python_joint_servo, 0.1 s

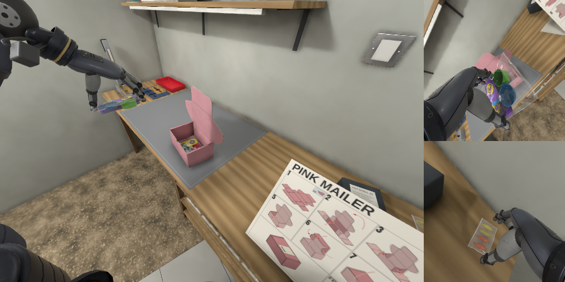R joints 20 75 -23 72 74 -49 5, 516 -637 56, -3 1 -100, 96 -27 -3, 88, tips 15 -4 124, 24 98 125, 6 99 125, -10 40 67, -21 39 59. L joints 85 79 -45 107 103 -91 -17, 447 378 386, 13 12 -98, -71 71 0, 96, tips 14 16 122, 21 -108 123, 4 -104 126, -12 -103 123, -27 -99 105. Torso joints 633. Base. Head 16 41. Camera 131 23 592, 72 20 -66, 27 -96 0
right.servo_j([0.356, 1.302, -0.393, 1.251, 1.286, -0.860, 0.085])
right.gripper.move(0.088)
right.move_thumb(0.015, -0.004, 0.124)
right.move_index(0.024, 0.098, 0.125)
right.move_middle(0.006, 0.099, 0.125)
right.move_ring(-0.010, 0.040, 0.067)
right.move_little(-0.021, 0.039, 0.059)
left.servo_j([1.489, 1.384, -0.779, 1.863, 1.799, -1.581, -0.291])
left.gripper.move(0.096)
left.move_thumb(0.014, 0.016, 0.122)
left.move_index(0.021, -0.108, 0.123)
left.move_middle(0.004, -0.104, 0.126)
left.move_ring(-0.012, -0.103, 0.123)
left.move_little(-0.027, -0.099, 0.105)
torso.move(0.633)
base.move(0.000, 0.000, 0.000)
head.move(0.273, 0.718)

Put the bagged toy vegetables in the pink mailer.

right.servo_j([0.354, 1.290, -0.396, 1.239, 1.282, -0.850, 0.078])
right.gripper.move(0.087)
right.move_index(0.024, 0.099, 0.125)
right.move_ring(-0.010, 0.040, 0.066)
right.move_little(-0.021, 0.039, 0.060)
left.gripper.move(0.091)
left.move_thumb(0.013, 0.002, 0.125)
left.move_index(0.021, -0.099, 0.125)
left.move_middle(0.004, -0.096, 0.127)
left.move_ring(-0.013, -0.099, 0.123)
left.move_little(-0.027, -0.101, 0.105)
